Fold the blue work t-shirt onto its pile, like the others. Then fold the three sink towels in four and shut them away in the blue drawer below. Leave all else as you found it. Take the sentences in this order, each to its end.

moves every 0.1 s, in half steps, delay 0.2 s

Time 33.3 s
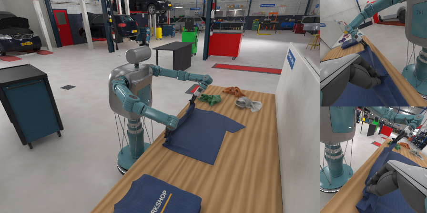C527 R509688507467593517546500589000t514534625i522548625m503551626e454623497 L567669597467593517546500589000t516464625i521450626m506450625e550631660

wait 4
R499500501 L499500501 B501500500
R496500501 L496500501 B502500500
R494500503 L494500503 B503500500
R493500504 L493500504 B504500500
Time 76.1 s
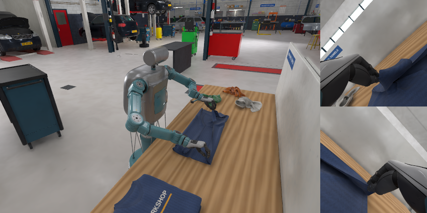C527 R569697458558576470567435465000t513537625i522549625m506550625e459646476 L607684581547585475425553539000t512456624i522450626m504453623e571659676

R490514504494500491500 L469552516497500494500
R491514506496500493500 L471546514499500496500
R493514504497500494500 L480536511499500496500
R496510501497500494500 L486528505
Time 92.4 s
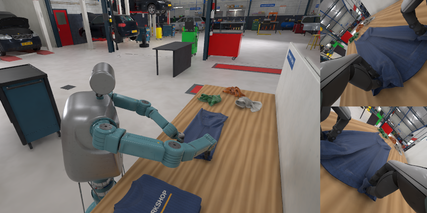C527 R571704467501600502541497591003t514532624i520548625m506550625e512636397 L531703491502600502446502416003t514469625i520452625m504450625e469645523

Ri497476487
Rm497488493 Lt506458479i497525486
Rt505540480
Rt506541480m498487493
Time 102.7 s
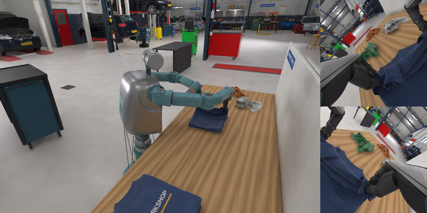C527 R632678579502600503542496591002t514532625i521547625m504550626e575625502 L588677604503600503447504415001t515466625i521450625m504450626e529628640

R475500468499502501500 L476500470500502500500 B515504505
R474500470e492488460 L475500471500502500500 B515504505
R475500468500502500500 L476500473500502500500e502498490 B516504505
R475500468 L476500473e503496489 B516504505
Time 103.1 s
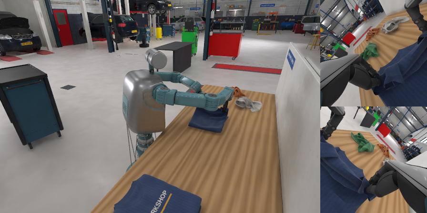C527 R632678579501600503542497591002t514532625i521547625m504550626e580623498 L588678604502600503447504415001t515466625i521450625m504450626e534629643

R475500468 L476500473500502500500 B515503505
R475500471500502500500 L476500473 B514503504
R476498470 L478498474 B514504504
R478500471 L479500476501502501500 B513504504
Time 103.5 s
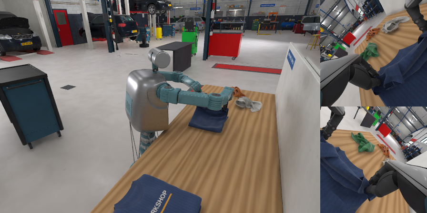C527 R632678579502600503541496591002t514532625i521547625m504550626e585622495 L588678604503600503447504415001t515466625i521450625m504450626e539629646

R479500476500502503500 L482500478 B512503504
R481500477 L482500478500502500500 B511503504
R483500480 L483500480e503494492 B510502503
R485500484 L486500483e503490492 B509502503
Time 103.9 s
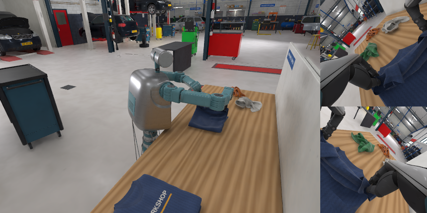C527 R632678579501600504542496591002t514532625i521547625m504550626e587622493 L588678604502600503447504415001t515466625i521450625m504450626e543630647

R489500483500502500500 L489500486e502490493 B508502502
R490500487 L492500489499502501500e502494493 B506502502
R492500491 L493500493e501496496 B505501502
R493500493 L494500494e501498496 B503501501
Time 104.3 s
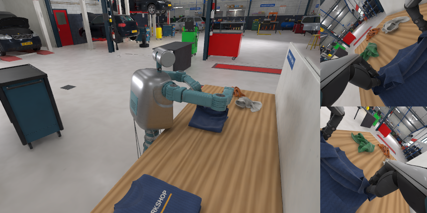C527 R632678579501600504542496591002t514532625i521547625m504550626e589622493 L588678604502600503447504415001t515466625i521450625m504450626e546628648

hold
hold
hold
L500500500
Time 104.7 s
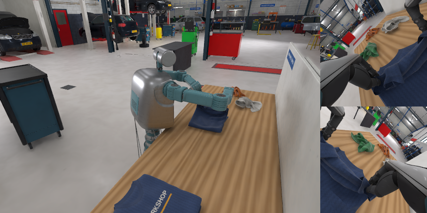C527 R632678579501600504542496591002t514532625i521547625m504550626e589622492 L588678604502600503447503415001t515466625i521450625m504450626e547628649

hold
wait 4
R501504504496500501500 L503504503497500503500
R504510510493500504500 L504510507493500504500e498494513
R508514517489500505500 L507516513489500505500e497492523
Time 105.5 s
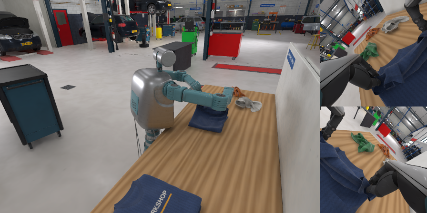C527 R632678579501600503542497591002t514532625i521547625m504550626e589622493 L588678604502600502447503415001t515466625i521450625m504450626e546628649

R511518520486500505500 L508518517486500508500e495496527
R512520521483500505500 L510520516484500510500e494504528
R511522520481500507500 L510520516484500510500
R511522520481500507500 L508522514484502510500
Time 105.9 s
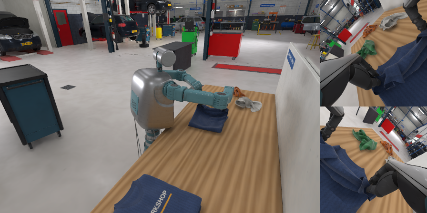C527 R633681583497600494542507591002t514532625i521547625m504550626e593622502 L589681606497600494447493415001t515466625i521451625m504450626e546627654

R510522519484500507500m501485491 L508522514484502510500
R508522517484500507500 L507522513484500510500
R508524517481500507500 L507522513484500510500
R508522517481498507500 L507524513484500510500
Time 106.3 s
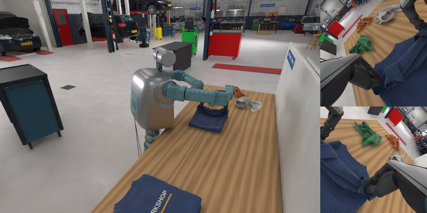C527 R635686586491598482541520589002t514532625i521547625m504550626e596623513 L591686609489598483447480417001t515466625i521451625m504450626e544631659

R508522517484498507500 L507524513484500510500
R508524514484500507500 L505522511484500510500
R507524513484500507500 L504522510484500510500
R505522511484500507500 L504522510486500508500
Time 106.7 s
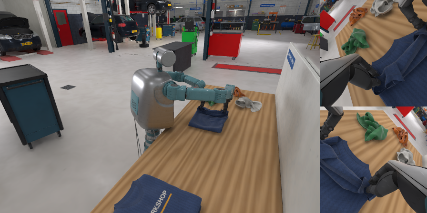C527 R637690589486594470539533586002t514532625i521547625m505549626e598624525 L592691611482594471450466420001t515466625i521451625m504450626e542635663

R505520511486500505500 L504520507487500507500
R503514509489500503500 L504514504490500507500
R503510506491500503500 L503510503493500504500
L500506503497500503500
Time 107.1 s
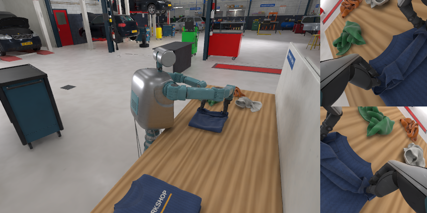C527 R638695591482590460537544582002t514532625i521547625m505549626e597626535 L592695612477590462452456424001t515466625i521451625m504450626e540638664

hold
hold
hold
R500500500
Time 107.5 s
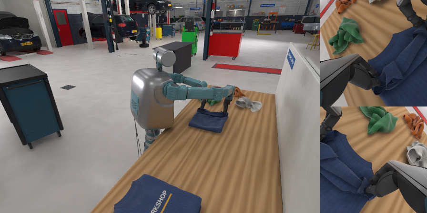C527 R638696592481588457537547580002t514531625i521547625m505549626e597627538 L593696613475588460453453425001t515466625i521451625m504450626e540638665

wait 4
R500500497506500497500t506543480 L500500497504500496500t505458479
R499500496511500495500t504534486i498485492m500493495 L499500496510500493500t504467485i498517491m501507495
R497500494514500495500t502509497i500507500m499512500 L497498494513500493500t501492496i500494500m500488500
R497500494514500495500t501487499i500526502m499523501 L497498494514500492500t500515500i500476501m500477501
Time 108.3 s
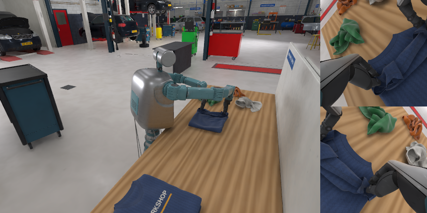C527 R638696591483590461537543582002t514532625i521547625m505550626e597627534 L592696613477590463452457424001t515466625i521451625m504450626e540638664

R497500494514500495500t501481499i500530500m500526500 L497500494514500492500t500523500i499473500m499474499
R497500494514500495500t501476500i500527499m500521499 L497500494513502490500t500525500i499476498m500480499
R497500494514500495500t500488500i500513499e498496463 L499500496511502492500t500512500i500487499m500489499
R497500494514500495500t500497500i500504500m500504500 L497500494513500493500i500495500m500496500
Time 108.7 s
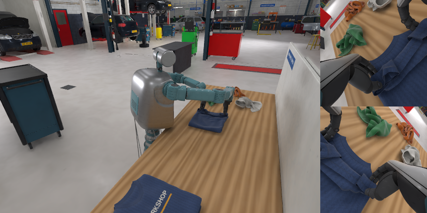C527 R638696591487595471539532586043t515517624i521576626m504575626e598627525 L592696612483595473449468420043t515483625i521425626m504425625e542637662

R497500494514500492500 L497500494514500492500t500499500
R497502494514500492500i500499500 L497502494514500492500i500501500
R497500494514500495500 L499500496513500490500
R497500494514500495500 L497500494511500492500
